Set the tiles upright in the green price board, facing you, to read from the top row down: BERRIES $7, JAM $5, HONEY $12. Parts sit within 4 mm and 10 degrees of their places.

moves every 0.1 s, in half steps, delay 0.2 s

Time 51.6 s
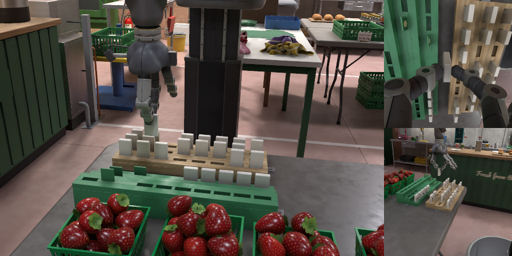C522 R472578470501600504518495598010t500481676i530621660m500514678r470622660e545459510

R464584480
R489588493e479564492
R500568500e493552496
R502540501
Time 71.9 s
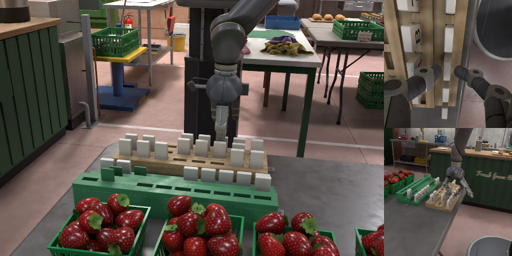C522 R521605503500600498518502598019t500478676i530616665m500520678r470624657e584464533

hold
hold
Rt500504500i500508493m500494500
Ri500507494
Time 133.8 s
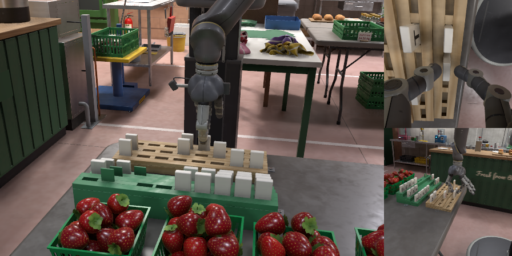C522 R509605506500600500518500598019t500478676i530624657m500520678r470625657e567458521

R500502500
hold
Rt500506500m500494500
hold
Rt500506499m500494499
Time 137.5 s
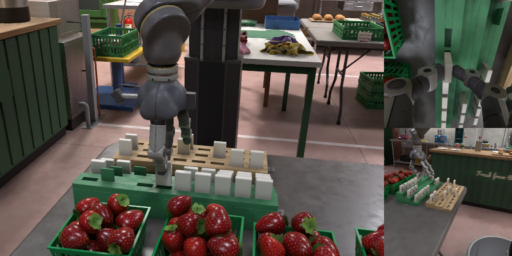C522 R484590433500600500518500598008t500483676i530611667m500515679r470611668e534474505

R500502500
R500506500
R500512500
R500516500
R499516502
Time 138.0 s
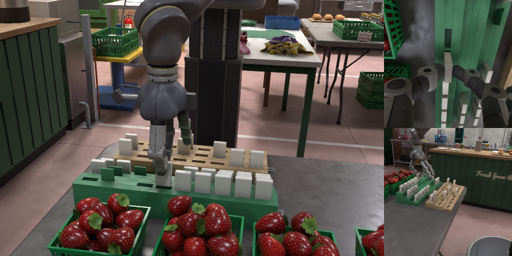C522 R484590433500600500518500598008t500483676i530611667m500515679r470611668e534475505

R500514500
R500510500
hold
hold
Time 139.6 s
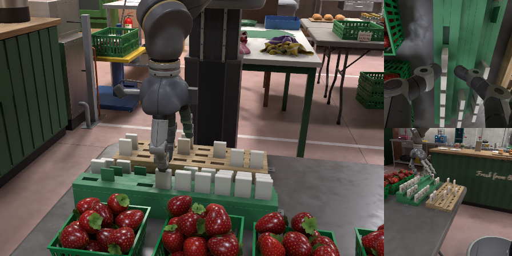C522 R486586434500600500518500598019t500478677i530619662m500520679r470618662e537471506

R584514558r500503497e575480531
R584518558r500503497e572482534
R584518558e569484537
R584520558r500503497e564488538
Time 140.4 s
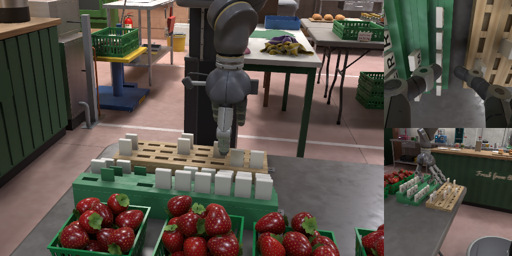C522 R523590460500600499518501598018t500478676i530624657m500519678r470619662e571459523

R566518545i500501499r500507494
R545516531r500507494
R526512519
R510506509
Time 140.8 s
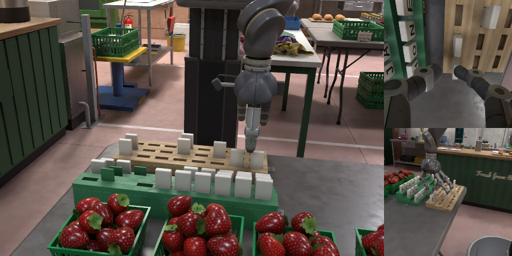C522 R539594471500600500518500598018t500478676i530625656m500519678r470620661e581459532

hold
hold
hold
R500512500
R500524500
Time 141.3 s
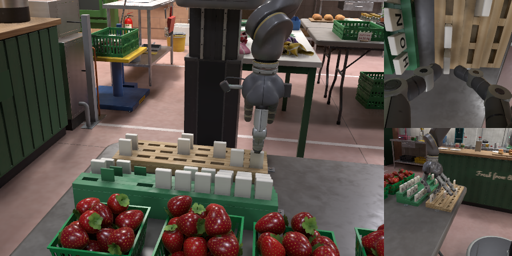C522 R541596473500600500518500598018t500478676i530625656m500519678r470625657e581459532

R500528500
R500524500
R498516499
R498508499
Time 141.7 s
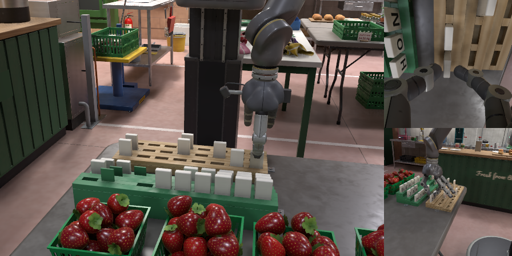C522 R541600472500600500518500598018t500478676i530625657m500519678r470625657e581462531

R500504500
hold
hold
Rt500504500m500496500
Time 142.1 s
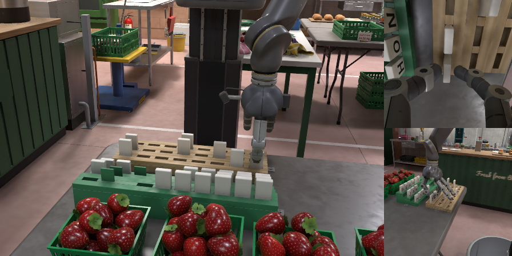C522 R541602472500600500518500598018t500478676i530625657m500519678r470625657e581464530

hold
Rt500504500m500496500
Rt500504500m500496500
Rt500504500m500496500
Rt500501500m500499500
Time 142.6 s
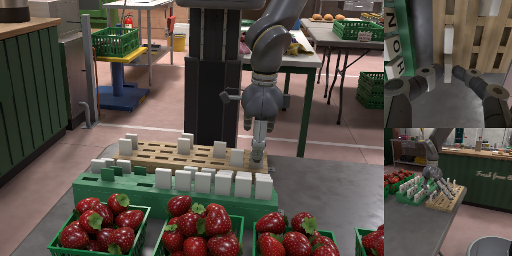C522 R541602472500600500518500598011t500481676i530625657m500516678r470625657e581464530

Rt500502499i500496504m500496498r500498502
Ri500493506r500495504
R500498500t500503499i500493506m500494498r500494505
R500488500i500495504r500495504
R498472499i500494504m500495499r500494504
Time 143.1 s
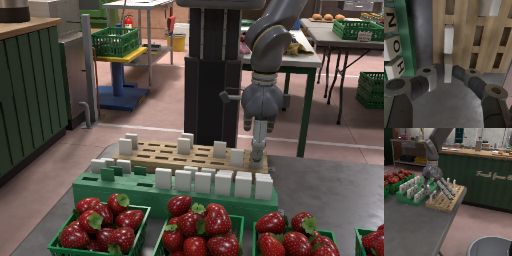C522 R541602472500600500518500598009t500483676i530622659m500515678r470623659e581464530

R498444499i500495504r500494504
R495422496i500495504r500494504
R478414488
R456416478
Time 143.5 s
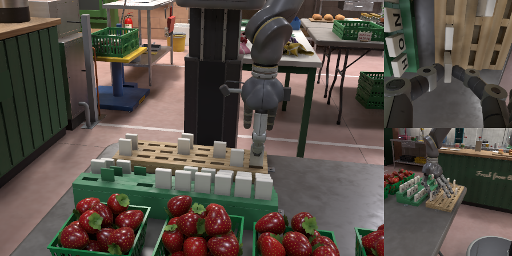C522 R541596472500600500518500598008t500483676i530615665m500514678r470615665e581459532

R435432464i500500499r500498502e466472480
R421450456
R412464451i500499500
R408468448
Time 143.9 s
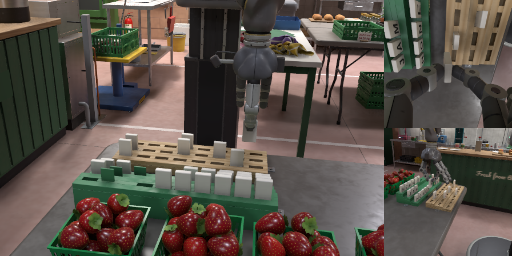C522 R532578467500600500518500598008t500483676i530612667m500514678r470612667e576448532

R410472451
R412472451
R410472451
R410472451
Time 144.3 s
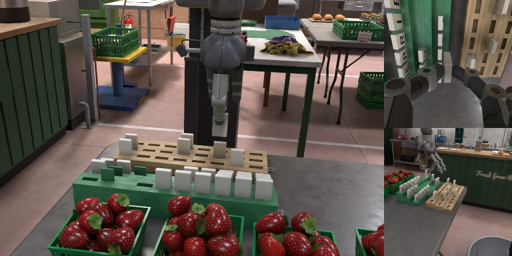C522 R513571457500600500518500598008t500483676i530611667m500514678r470611668e563448522

R410472451
R410476451
R412496451
R419524455
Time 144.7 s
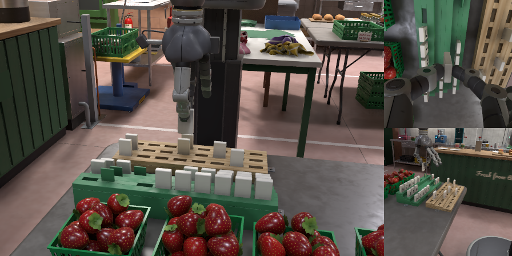C522 R491564444500600501518499598008t500483676i530611667m500514678r470611668e544451512

R441560465i500499501r500501499
R465588478
R484596489
R497588497r500499500
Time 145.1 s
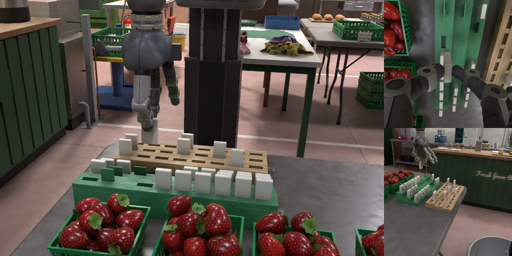C522 R476569436500600501517499598008t500483676i530611667m500514678r470611668e532460506

R502562501
R502538501
R500518500
hold
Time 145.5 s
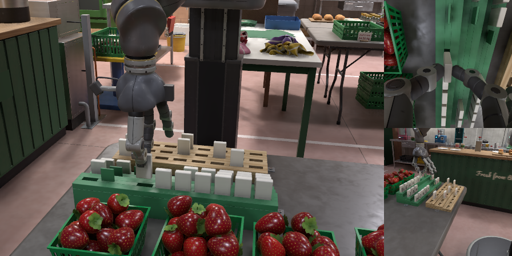C522 R474587435500600501518499598008t500483676i530610668m500514678r470610668e527472504

hold
R502498501
hold
hold
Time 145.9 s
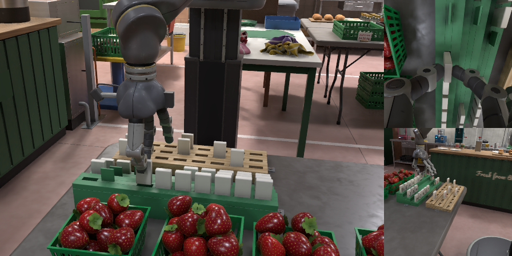C522 R474590435500600500518500598008t500483676i530610668m500514678r470610668e527474504

R499504502
R501508502
R501514502
R500516500
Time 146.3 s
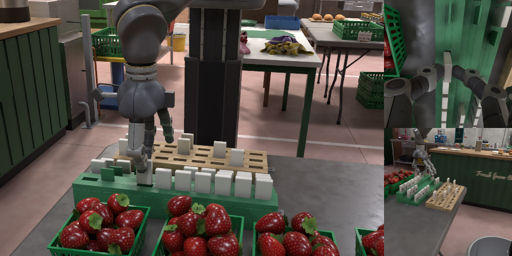C522 R474590435500600500518500598008t500483676i530610668m500514678r470610668e527474504

R498516499
R500512500
R502508501
hold
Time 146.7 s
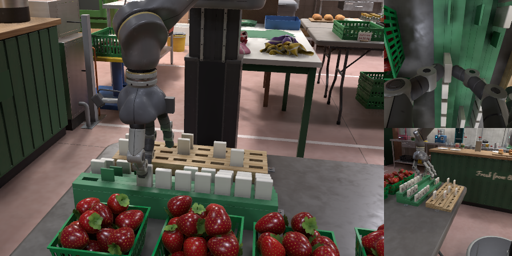C522 R474593435500600500518500598008t500483676i530610668m500514678r470610668e526476504

hold
Rt500502499m500496498
R500502500t500501500m500499500
R500500500t500499500m500501500
R500496500t500498500m500502500
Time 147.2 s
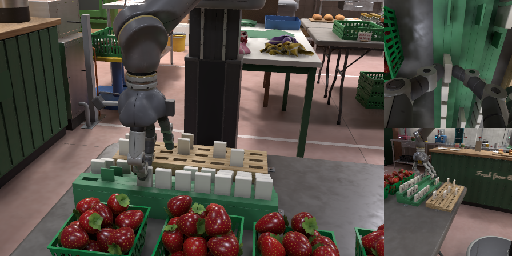C522 R474594435500600500518500598008t500483676i530610668m500514678r470610668e526477503

R500488500t500496500m500503500
R499476502t500496500m500504500e510486503
R498458508t500497500i500503498m500504500r500503498e515472504
R494450521i500509494r500509494
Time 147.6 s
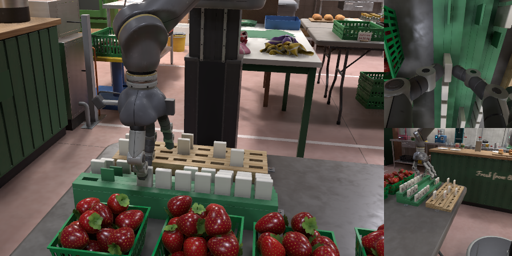C522 R474593435500600500518500598012t500481676i530610668m500516678r470610668e526476504

R487464548i500511492r500510493
R480490580i500510492r500510493
R477508593r500507494
R476516597500500500500i500505496
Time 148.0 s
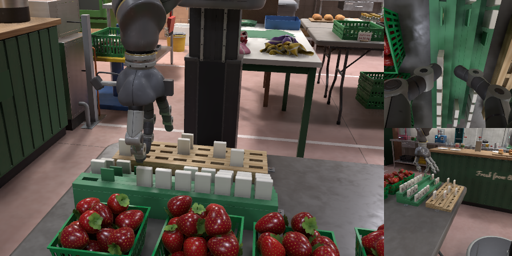C522 R473585440500600499517501598019t500478676i530618663m500520678r470617663e530467505

R475520599
R475520599r500505496
R476522597r500505496e491480504
R476522597500500500500e485482502
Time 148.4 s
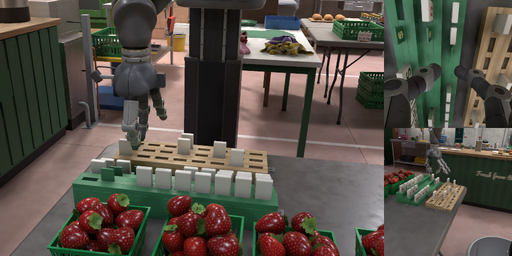C522 R467588464500600499517501598019t500478676i530623658m500520678r470619662e531456507

R475522599r500503497
R476522597
R476520589
R481520578
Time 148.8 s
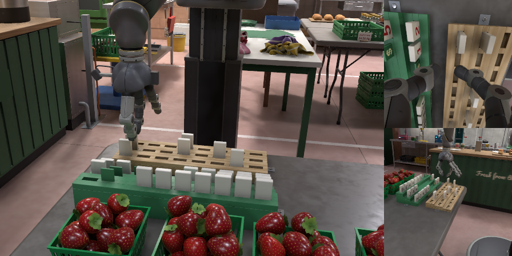C522 R461593486500600498517502598019t500478676i530624657m500520678r470624658e525452507

R487516555
R492512531
R497506512
hold
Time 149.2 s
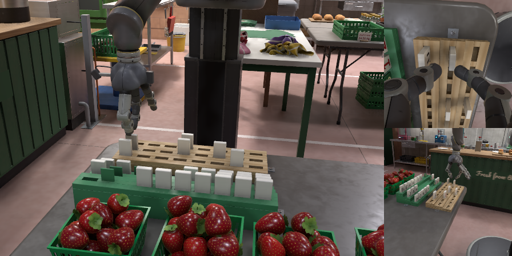C522 R458597500500600498517502598019t500478676i530624657m500520678r470625657e519451507

hold
R500514500
R500526500
R500528500
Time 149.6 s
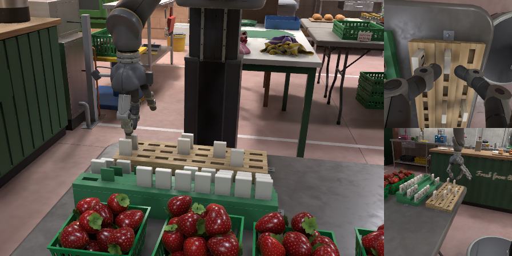C522 R457598501500600499517501598019t500478676i530624657m500520678r470625657e519452507

R500522500
R500514500
R500510500
hold
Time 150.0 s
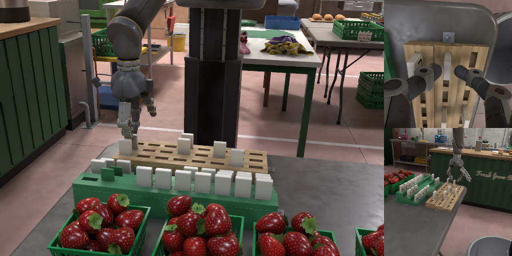C522 R457603501500600499517501598019t500478676i530624657m500520678r470625657e518456506

hold
hold
Rt500505500m500494500
hold
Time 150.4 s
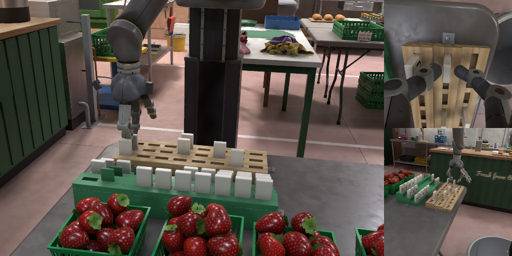C522 R457604501500600499517501598019t500478676i530624657m500520678r470625657e517457506

Rt500505500m500494500
Rt500505500m500494500
Rt500501500m500498499
Rt500503499i500497502m500495498r500496504
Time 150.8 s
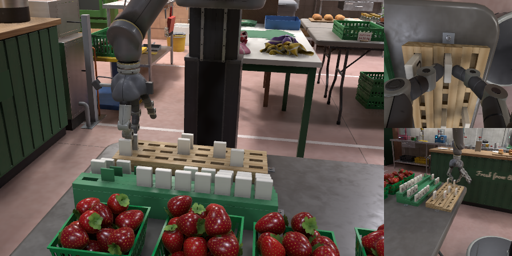C522 R457604501500600499517501598010t500482676i530624657m500515679r470625657e517457506

R500494500i500495504m500495497r500493506
R500484500t500504498i500493506m500493497r500493506
R500462500i500493506m500493498
R500440500i500492506m500494498r500495504
R496426484i500496503r500495503
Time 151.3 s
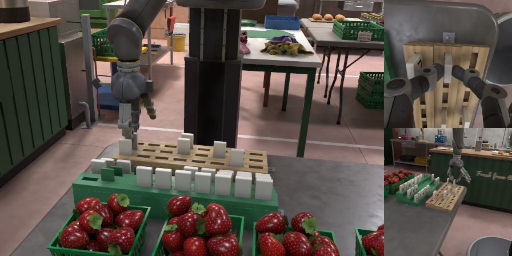C522 R457603501500600499517501598008t500483676i530620661m500514678r470619662e518455506

R488424459500500500500i500497502r500496503e525462515
R484438431i500497502r500497502
R480458414r500497502
R476474404
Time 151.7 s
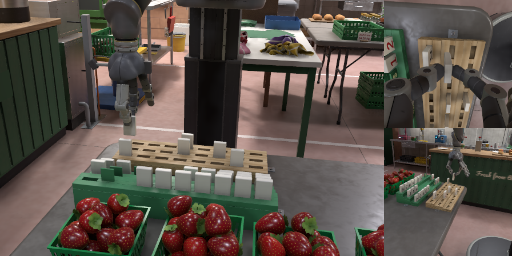C522 R456588497500600498517502598008t500483676i530614666m500514678r470614666e522445509

R475484402
R477488402
R477488402
R477488402
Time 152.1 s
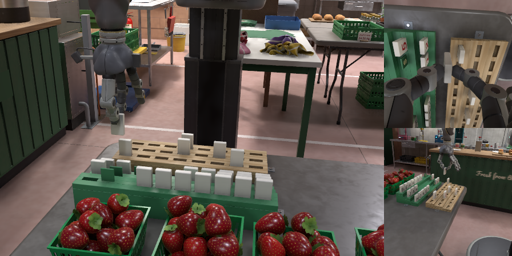C522 R451580474500600499517501598008t500483676i530611668m500514678r470611667e521452507

R475488402
R476494404
R479506411
R484528431
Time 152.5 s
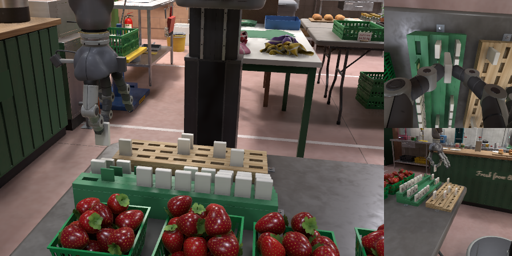C522 R446578455500600499518501598008t500483676i530611668m500514678r470611668e516459505

R492550462
R497554487
R501540498
R500522500
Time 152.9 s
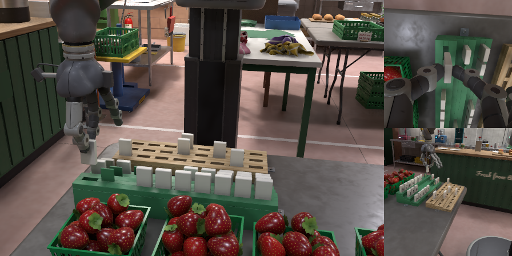C522 R443585441500600500518500598008t500483676i530611668m500514678r470611668e506474503

hold
hold
R500500500
hold
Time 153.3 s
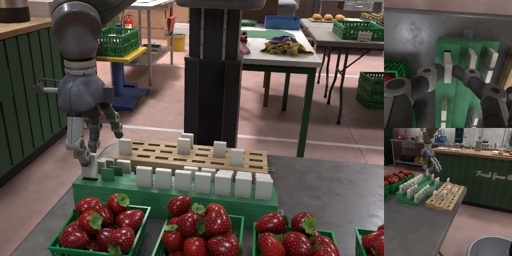C522 R443590441500600499517501598008t500483676i530611668m500514678r470611668e506476503

R499502502
R499506502
R499512502
R500516500
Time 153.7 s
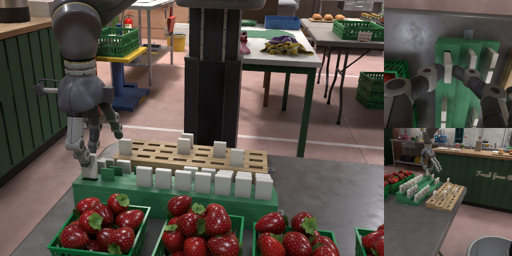C522 R443590441500600498517502598008t500483676i530611668m500514678r470611668e506476503

R500516500
R500514500
R500510500
hold
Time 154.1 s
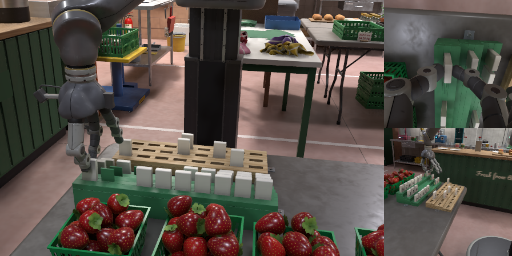C522 R443593441500600499517501598008t500483676i530611668m500514678r470611668e505478503

hold
hold
R500500500t500502500m500497499
R500502500t500501500m500499500
Rt500498500m500502500
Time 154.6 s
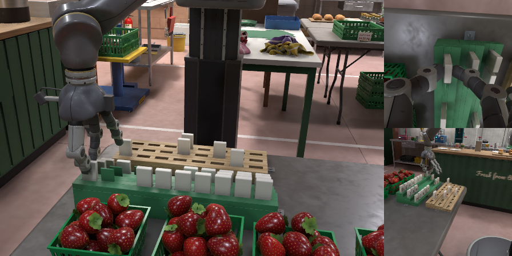C522 R443594441500600498517502598008t500483676i530611668m500514678r470611668e505479503

R499498502t500497500m500503500
R500486500t500496500m500504500
R502468501t500496500m500504500
R502442507t500498500i500504497r500504497e521462499
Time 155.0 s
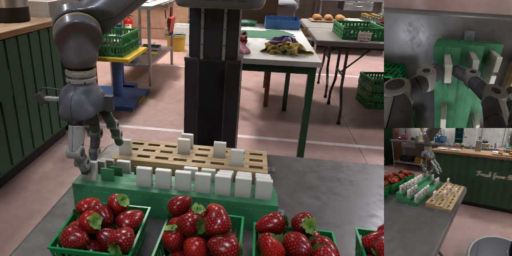C522 R443594441500600498517502598011t500481676i530611668m500516679r470611668e505479503

R502420515t500498500i500509494m500503500r500509494
R505412535t500490500i500511492m500510500r500511492
R509416558t500484500i500509493m500516500r500509493
R514428578i500505495
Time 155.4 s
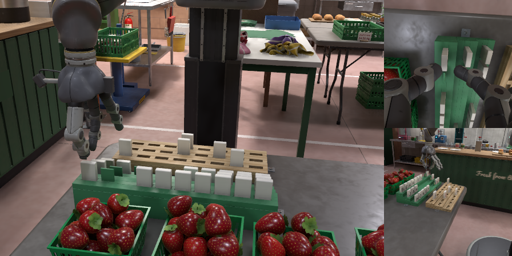C522 R443580443500600498517502598019t500478676i530617664m500520679r470617663e511465504

R516442592i500503497m500508499r500503497
R516458593
R516468585
R512480563i500503497r500503497
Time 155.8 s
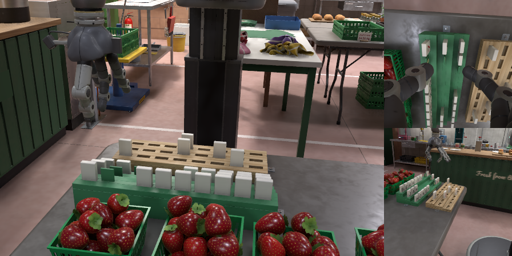C522 R446567458500600497517503598047t500464676i530621660m500535679r470623659e518450508

R508490539r500504496
R504498518
Ri500503497
Rr500503497
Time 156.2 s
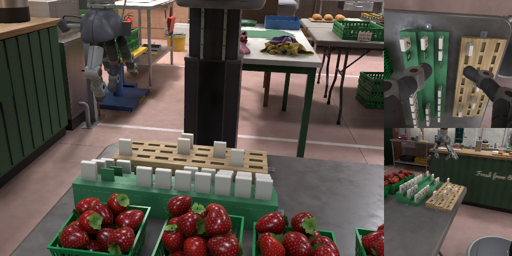C522 R449562472500600497517503598049t500462676i530620661m500535678r470622660e523439512

Ri500503497
R498500501i500503497
Ri500506494
Rr500503497
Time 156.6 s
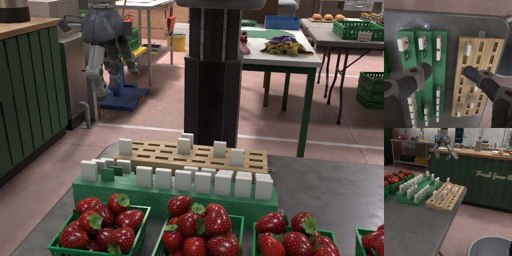C522 R449562473500600498517502598049t500462676i530618663m500535678r470621660e523439512

hold
hold
Rr500503497
hold
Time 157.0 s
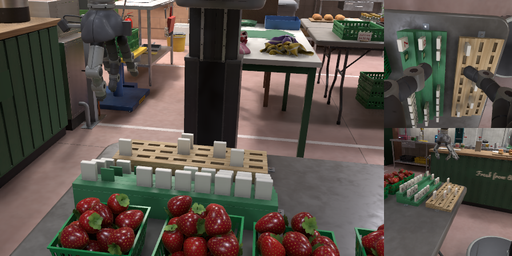C522 R449562473500600498517502598049t500462676i530619662m500535678r470620661e523439512

Rr500503497
Rr500503497
Rr500506494
hold
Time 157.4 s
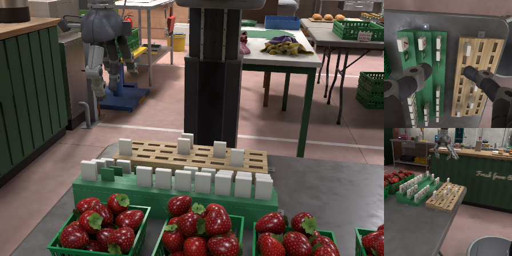C522 R449562473500600498517502598049t500462676i530619662m500535678r470618662e523439512

done
